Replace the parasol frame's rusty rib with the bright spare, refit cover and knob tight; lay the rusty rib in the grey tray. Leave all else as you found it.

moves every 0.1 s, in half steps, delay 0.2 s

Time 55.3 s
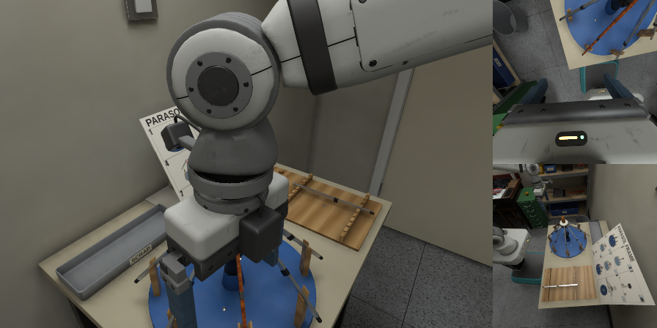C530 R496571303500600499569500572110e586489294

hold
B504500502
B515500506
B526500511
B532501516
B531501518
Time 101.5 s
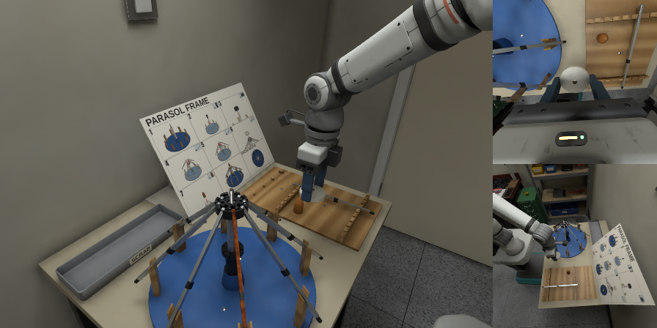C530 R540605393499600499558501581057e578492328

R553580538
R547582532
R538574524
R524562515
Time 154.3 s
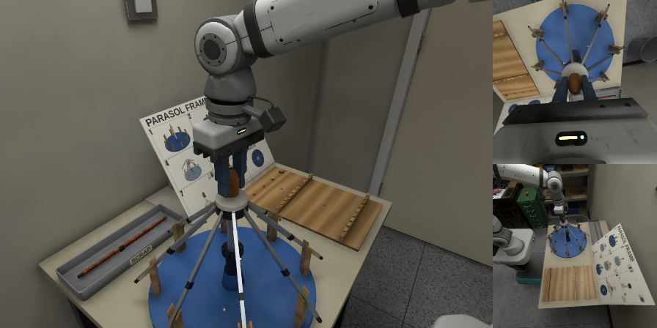C530 R493575357500600500434500425025e571491314

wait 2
R499500499500546500500
R499500499500592500500
R499500499500614500500
R499500499501616501500
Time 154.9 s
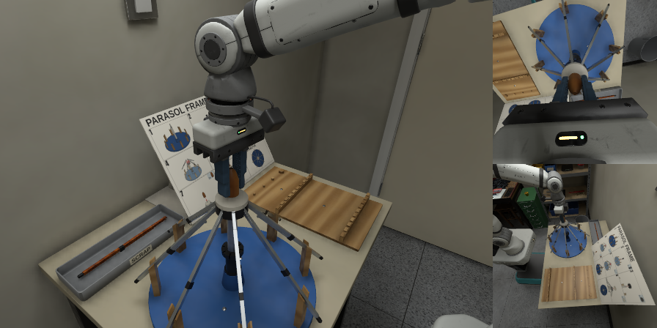C530 R493575357500600500420500441025e571491314

R499500499501616501500
R499500499500616500500
R499500499500616500500
R499500499501616501500
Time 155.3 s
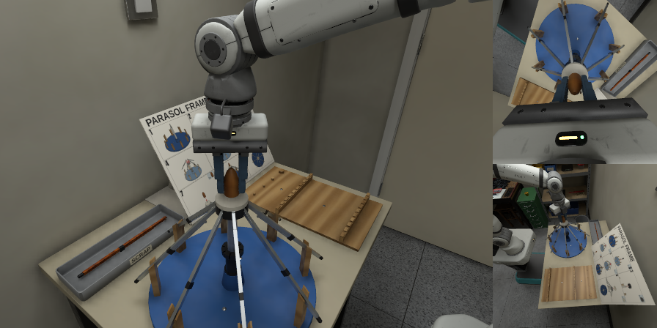C530 R493575357500600500402500518025e571491314

R499500499501616501500
R499500499501616501500
R499500499501616501500
R499500499501616501500
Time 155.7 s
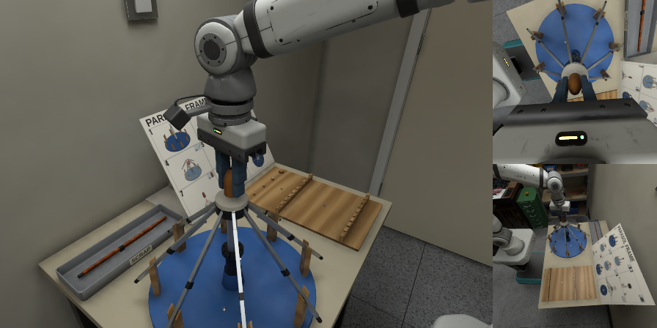C530 R493575357500600500447501585025e571491314

R499500499501616501500
R499498499501618501500
R499498499501618501500
R499498499501616501500
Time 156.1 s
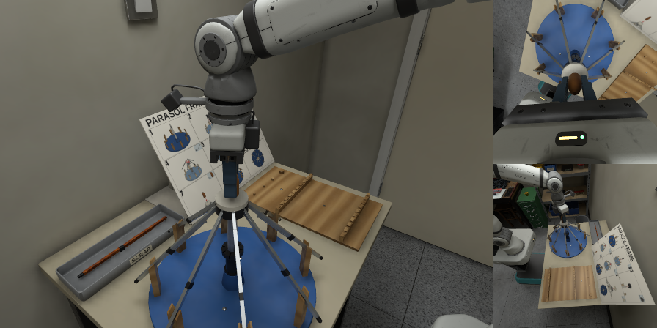C530 R493575357500600499526501596025e571491314

R499498499503616500500
R499498499503616500500
R499498499501616501500
R499498499501616501500
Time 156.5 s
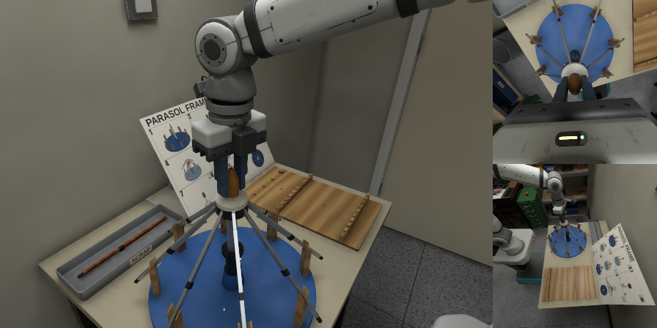C530 R493576357500600499589500546025e571491314

R499498499501616501500
R499498499501616501500
R499498499501616501500
R499498499501616501500
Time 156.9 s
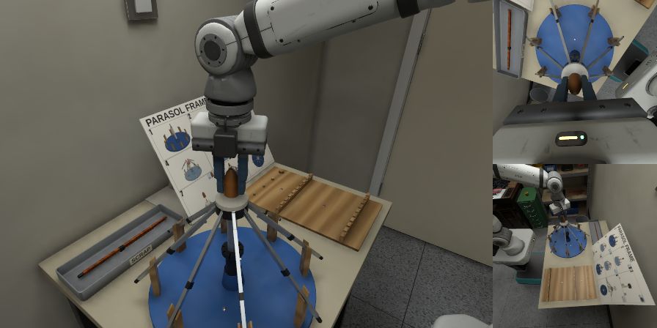C530 R493576357500600500590500456025e571491314

R499498499501616501500
R499498499501616501500
R499498499501618501500
R499498499501610501500
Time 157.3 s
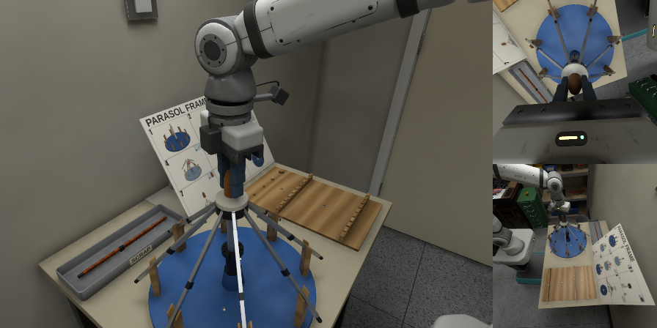C530 R493576357500600499529499404025e571491314

R499498499503574500500
R500498500501536499510
hold
R500498500501504501500
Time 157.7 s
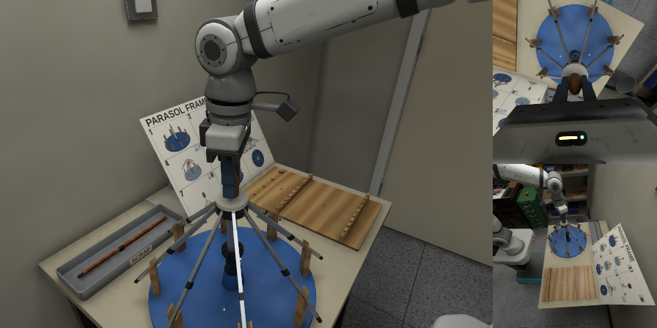C530 R493576357500600499476499403025e571491314

R500498500501502501500
R501500499500494500500
R500500500501454499500
R500500500501412499500
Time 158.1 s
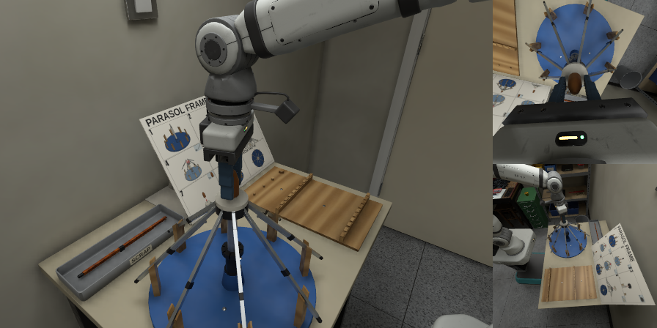C530 R493575357500600500473500404035e571490314

R500498500500392500500
R500500500499388499500
R500500500499386499500
R500500500500386500500
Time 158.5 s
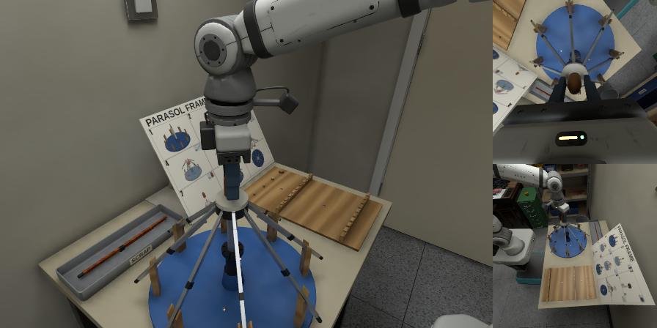C530 R493575357500600500534500406035e571490314

R500500500500386500500
R500500500500386500500
R500500500501386499500
R500498500501386499500
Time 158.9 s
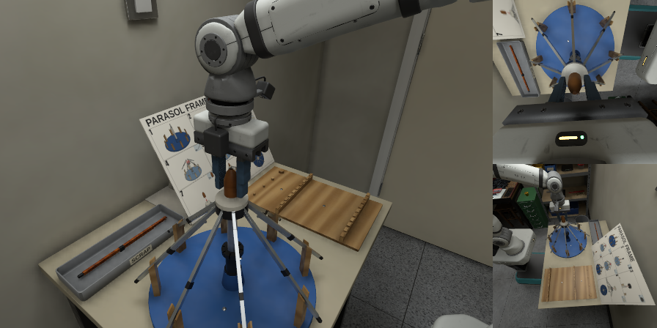C530 R493575357500600500592500462035e571490314

R500498500499386499500
R500500500499386499500
R500500500500386500500
R501500499500386500500
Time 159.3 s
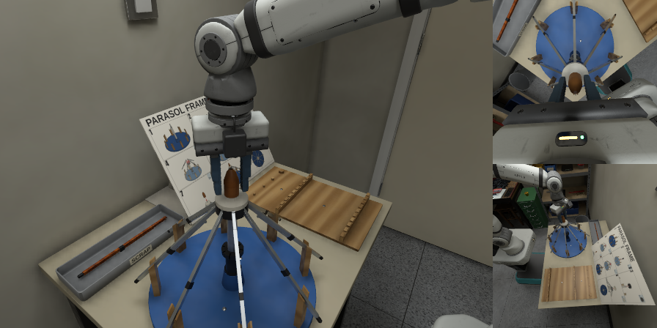C530 R493575357500600500591500542035e571491314

R500500500501386499500
R500500500501388499500
R500500500499388499500
R500500500499386499500
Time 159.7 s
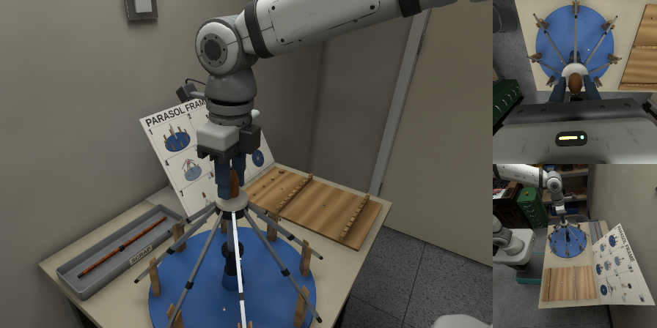C530 R493575357500600500521500598035e571490314

R500500500500386500500
R501498499500386500500
R501498499500386500500
R500500500501386499500
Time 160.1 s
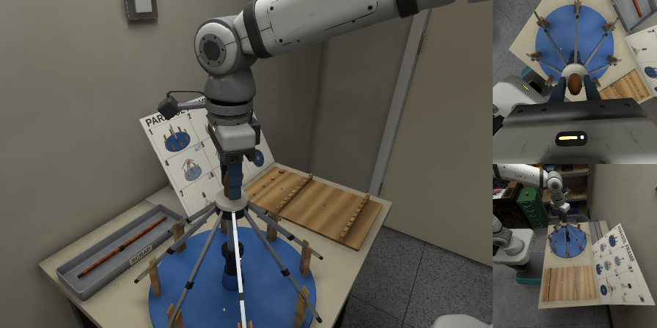C530 R493575357500600500442500582035e571490314

R500500500501386499500
R500500500500386500500
R501500501499386499500
R501500501500386500500
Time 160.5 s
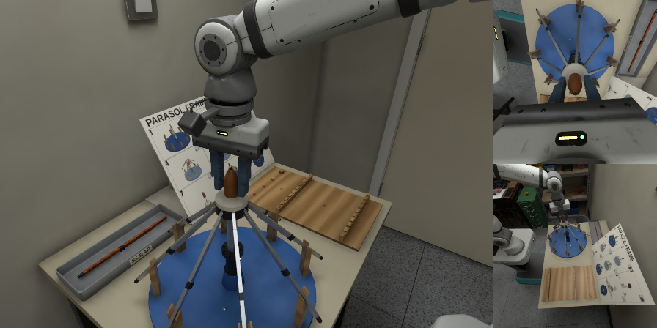C530 R493575357500600500403500523035e571490314

R500500500500386500500
R500498500500394500477
R500498500500428500500
R500500500500466500500
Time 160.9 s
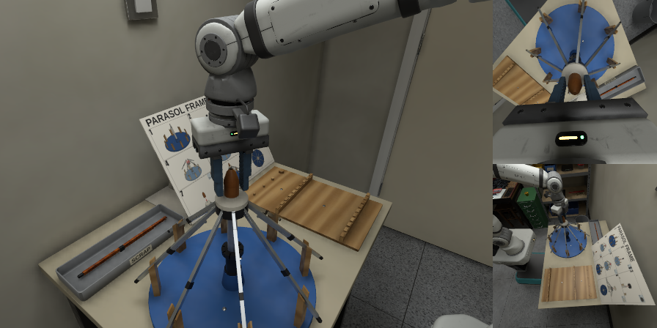C530 R493575357500600500417500444035e571490314

R500500500500490500500
hold
hold
hold
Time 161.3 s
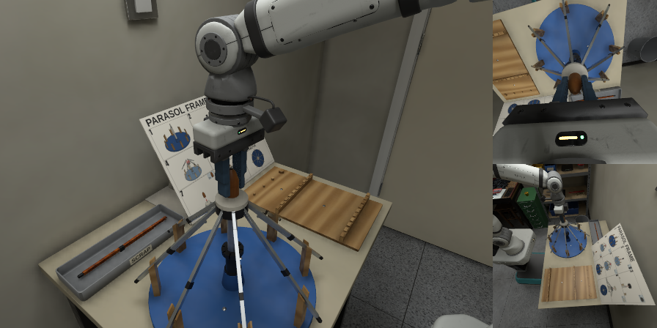C530 R493575357500600500433500426025e571490314

hold
R500500500500546500500
R500500500500592500500
R500500500500612500500
R500500500500612500500
R500500500500614500500
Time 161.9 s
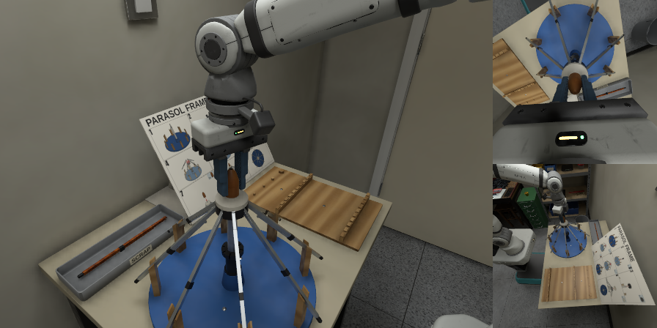C530 R493575357500600500405500470025e571491314

R500500500500614500500
R500500500501614501500
R500500500501614501500
R500500500501614501500
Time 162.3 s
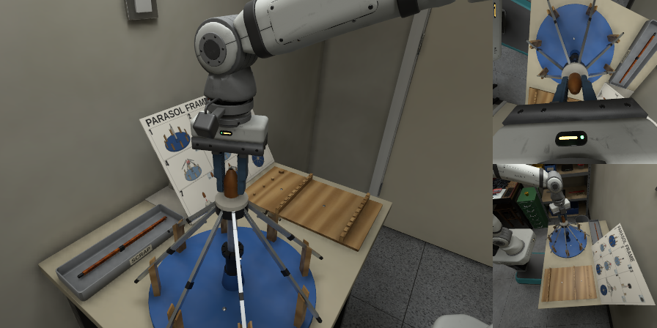C530 R493575357500600500408500540025e571491314

R500500500501614501500
R500500500501614501500
R500500500501614501500
R500500500501614501500
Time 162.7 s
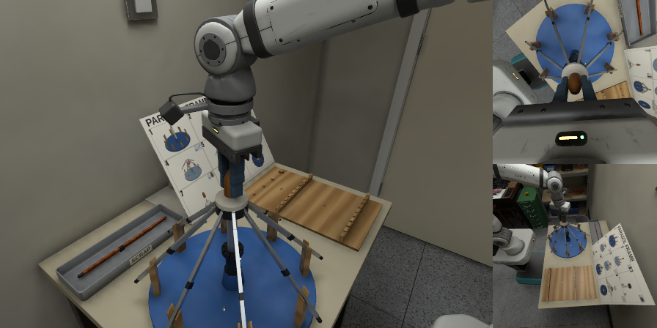C530 R493575357500600500467501594025e571491314

R500500500501614501500
R500500500501614501500
R500500500501614501500
R500500500503614500500
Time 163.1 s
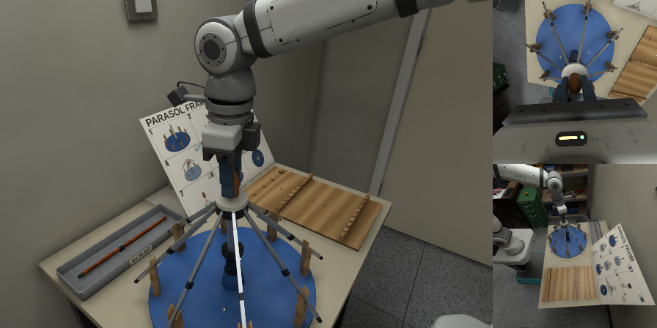C530 R493575357500600499547501588025e571491314

R500500500503614500500
R500498500501614501500
R499498499501614501500
R499498499501612501500
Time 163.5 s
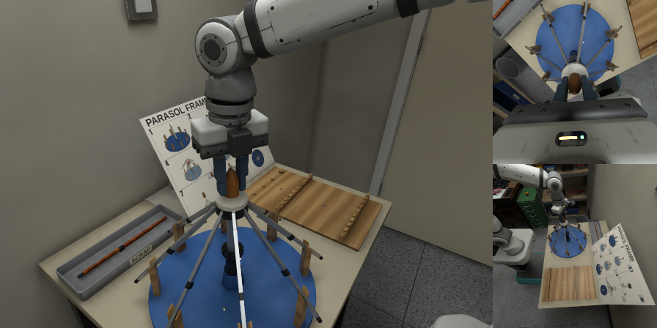C530 R493575357500600500597500525025e571491314

R499498499501612501500
R499498499501614501500
R499498499501614501500
R499498499501614501500
